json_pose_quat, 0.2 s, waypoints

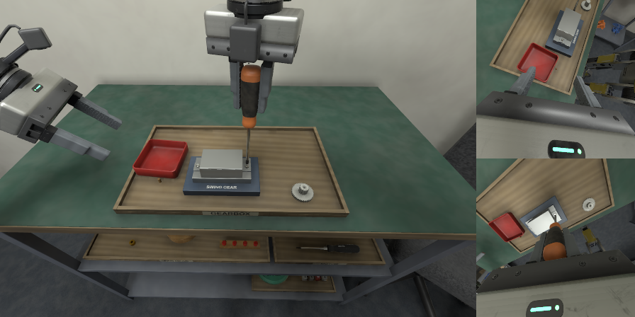R 412 1 203, 0 0 -100, -26 -96 0, 29. L 388 253 139, 13 -64 -75, -98 -21 0, 75. Base. Head 3 46. Camera 120 4 376, 69 4 -72, 6 -100 0
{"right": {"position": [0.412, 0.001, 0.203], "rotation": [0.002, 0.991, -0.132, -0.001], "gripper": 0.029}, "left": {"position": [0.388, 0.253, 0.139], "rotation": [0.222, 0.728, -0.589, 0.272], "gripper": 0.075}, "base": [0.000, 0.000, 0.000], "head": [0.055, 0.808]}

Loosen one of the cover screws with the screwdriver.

{"right": {"position": [0.411, 0.001, 0.204], "rotation": [0.001, 0.928, -0.374, -0.002], "gripper": 0.019}, "left": {"rotation": [0.223, 0.728, -0.589, 0.271]}}
